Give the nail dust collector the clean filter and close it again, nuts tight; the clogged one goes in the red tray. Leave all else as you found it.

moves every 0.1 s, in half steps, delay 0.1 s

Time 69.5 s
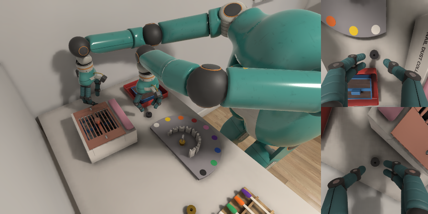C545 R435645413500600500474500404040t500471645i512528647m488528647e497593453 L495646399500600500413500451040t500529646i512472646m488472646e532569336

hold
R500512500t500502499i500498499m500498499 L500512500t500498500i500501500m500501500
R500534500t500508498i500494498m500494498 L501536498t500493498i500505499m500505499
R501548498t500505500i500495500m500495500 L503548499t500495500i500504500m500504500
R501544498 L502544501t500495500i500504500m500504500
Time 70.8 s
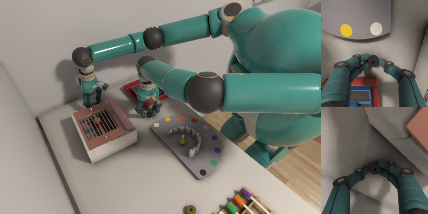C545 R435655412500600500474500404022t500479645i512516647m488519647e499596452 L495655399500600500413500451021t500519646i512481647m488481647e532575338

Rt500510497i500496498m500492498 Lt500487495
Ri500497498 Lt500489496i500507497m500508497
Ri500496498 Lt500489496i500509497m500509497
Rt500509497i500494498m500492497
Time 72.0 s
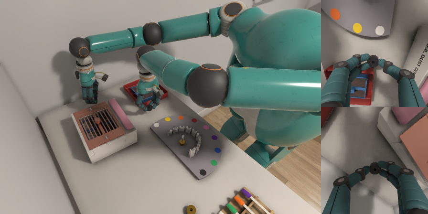C545 R435642412500600500505500400018t500482645i512516646m488518647e497590453 L495641398500600500429500430018t500517645i512481646m488482646e532566335

R503430486501416498500t500513495i500491497m500488496 L476428464500428500500t500486494
R507454473501414498500t500515494i500490496m500487495 L455460434501430498500m500512496
R508478460500416500500 L443486416501434498500t500485494i500512496
R509490452500416500500 L441498411500438500500
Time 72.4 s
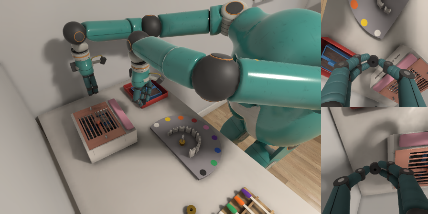C545 R436631407500600500563500422017t500482645i512515646m488518646e496583450 L486630386500600501474501404018t500517645i512481646m488482646e533560329

R510498448500414500500 L439502411500440500500
R513500447500414500500 L439502411500440500500
R513502447500416500500 L438502412500440500500
R510502448500416500500 L438502412500442500500
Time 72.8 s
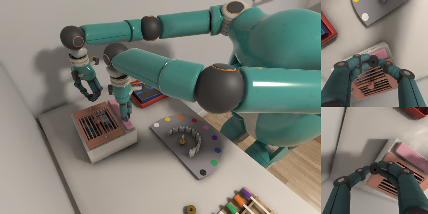C545 R438630396500600500597500475017t500482645i512515646m488518646e496582442 L473631367500600501519501402018t500517645i512481646m488482646e533562323

R510502450500420500500 L441502416500446500500
R510502454500428500500 L447502424497450501500
R508502464500444500500 L459500442497460501500
R505500478499462502500 L473500461499472502500
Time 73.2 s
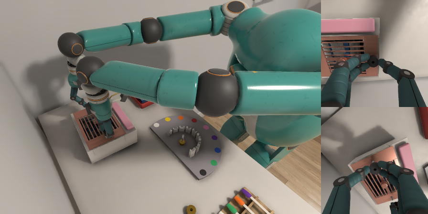C545 R440631386500600500596500527017t500482645i512515646m488518646e496581434 L462631351500600500553500415018t500517645i512481646m488482646e532566327

R502500490499480502500 L485500479499486502500
hold
hold
R500500500 L500500500500500500500
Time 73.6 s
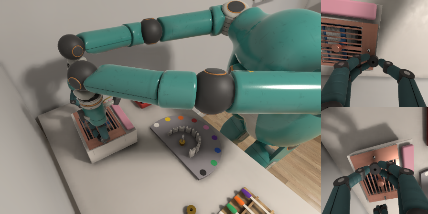C545 R441631384499600500593501535017t500482645i512515646m488518646e496581434 L460631348500600500559500419018t500517645i512481646m488482646e532567329

hold
hold
R496502509 L504502512
R492504519 L506504522
R491504522 L507504526
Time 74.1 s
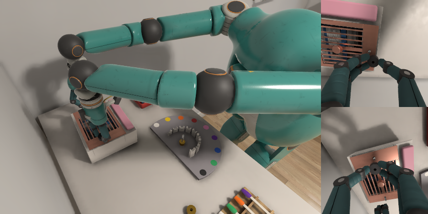C545 R440632386499600500594500535017t500482645i512515646m488518646e496581435 L461632351500600500559500419018t500516645i512481646m488482646e532567329

R492504519e495494513 L505502524
R495502511 L505502515
hold
hold
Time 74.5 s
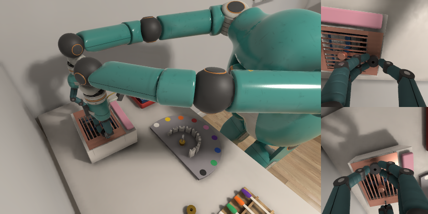C545 R439632389499600500594501535017t500482645i512515646m488518646e496580437 L462632354500600500559500419018t500516645i512481646m488482646e532567329

hold
hold
R498502499 L499500497
L499502497
R499506497 L498506499
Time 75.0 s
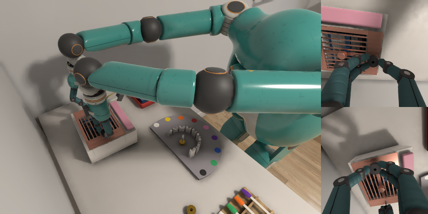C545 R439632389499600500594501535017t500482645i512515646m488518646e496580437 L461632354500600500559500419018t500516645i512481646m488482646e532567329

R500510500 L500510500
R500512500 L500512500
R500510500 L500510500
R500498500 L500500500
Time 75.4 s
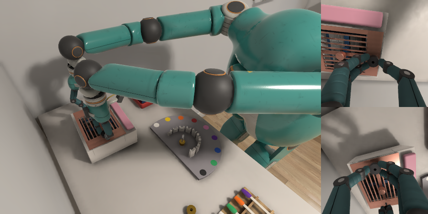C545 R439634389499600500594501535017t500482645i512515646m488518646e496581437 L461634354500600500559501419017t500516645i512482646m488482646e532568330

hold
hold
hold
hold
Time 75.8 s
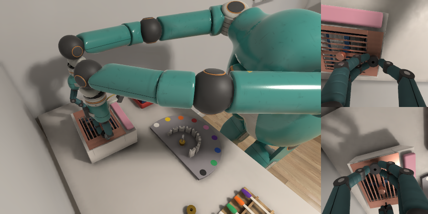C545 R439634389499600500594501535017t500482645i512515646m488518646e496581437 L461633354500600500559500419017t500516645i512482646m488482646e532568330

hold
hold
R500502500501500498500 L502500501
R500502500499500497500 L502502501
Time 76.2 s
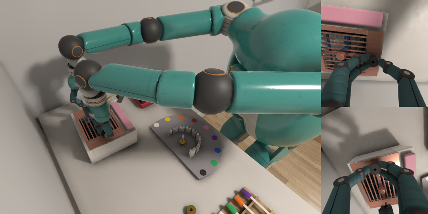C545 R439634389500600500594500535017t500482645i512515646m488518646e496581436 L461634354500600500559500419017t500516645i512482646m488482646e532567329

R501504498 L500504500
R500506500i500491497m500486494 L500508500
R500510500 L500510500
R500510500 L500510500
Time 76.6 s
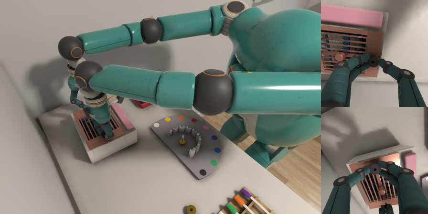C545 R439635389501600500594500535017t500482645i512515646m488517646e496581436 L462635354500600500559500419017t500516645i512482646m488482646e532568329

hold
L500502500
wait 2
R500504500500544500500 L498502499498544499500
R500504500500590500500 L498502499498590499500
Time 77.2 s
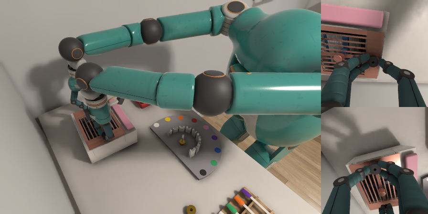C545 R439635389500600500595500532017t500482645i512515646m488517646e496582436 L461636354500600500556500417017t500516645i512481646m488482646e532569330

R500504500500608500500 L498500499500608500500
R500504500500610500500 L498500499500610500500
R500504500500610500500 L497502501499610502500
R500502500500610500500 L497502501499610502500
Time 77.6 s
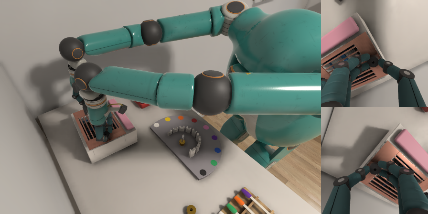C545 R439635389500600499589500455017t500482645i512515646m488517646e496584436 L461636354500600500480500402017t500516645i512482646m488482646e532570331

R500502500500612500500 L497500501500610500500
R500504500500612500500e500504504 L498502504500610500500
R500504500500610500500 L498502504500610500500
R500502500500610500500 L498500504500610500500
